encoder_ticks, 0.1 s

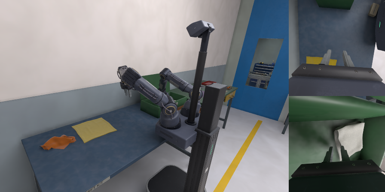R joints -18 72 -58 86 3 29 -8, 521 -427 845, 1 -55 -84, 1 -84 55, 24. L joints 54 35 75 95 -39 79 -63, 451 235 1092, 0 -26 -96, -100 1 0, 38. Torso joints 570. Base. Camera -501 1013 1523, 66 -67 -33, -70 -71 6
1842,2871,1386,3021,2078,2375,1962,24,2659,2449,2899,3127,1601,2951,1331,38,570,0,0,2048

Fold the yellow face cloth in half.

1851,2827,1419,3031,2083,2388,1934,30,2660,2449,2899,3127,1601,2950,1331,38,570,0,0,2048
